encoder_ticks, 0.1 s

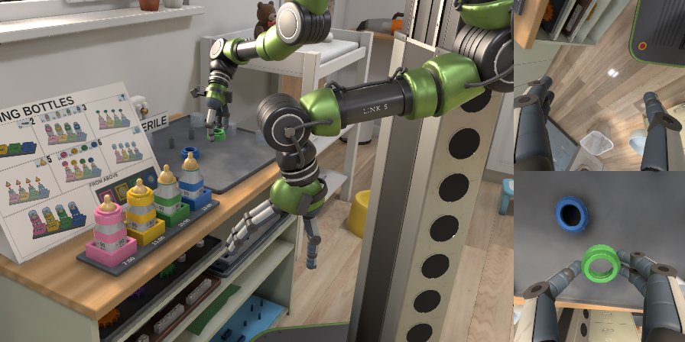R joints 62 2 72 32 -98 52, 285 -487 77, 0 -1 -100, -46 -89 0, 46, tips 0 -32 145, 12 32 146, -12 32 146. L joints 0 -29 107 0 -100 0, 258 219 119, 30 0 -95, -95 0 -30, 126, tips 0 75 145, 12 -74 147, -12 -74 147. Torso joints 784. Base. Camera 429 911 592, -18 -89 -41, -98 17 5
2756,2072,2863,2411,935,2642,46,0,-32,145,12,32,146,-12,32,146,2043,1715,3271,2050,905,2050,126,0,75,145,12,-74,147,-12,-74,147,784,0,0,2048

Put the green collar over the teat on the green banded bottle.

2636,2029,2947,2417,894,2662,31,0,-19,142,12,21,144,-12,21,145,2043,1715,3271,2050,905,2050,126,0,75,145,12,-74,147,-12,-74,147,784,0,0,2048
